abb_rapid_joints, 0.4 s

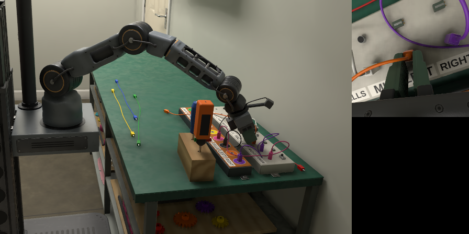R joints 29 51 67 15 34 -28, 657 -299 58, 48 -10 -87, -21 -98 0, 11. Torso joints 417. Base. Camera 42 -1372 576, 29 89 -36, 96 -28 8
MoveAbsJ [29.0,51.1,67.5,15.3,34.0,-27.5], vmax, fine, tool0;
g_MoveTo 10.8;
Set_torso [417.5];
Set_base [0.0,0.0,0.0];

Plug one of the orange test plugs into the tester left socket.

MoveAbsJ [29.0,51.0,67.5,15.3,34.1,-27.5], vmax, fine, tool0;
g_MoveTo 27.8;
Set_base [0.1,0.0,0.0];
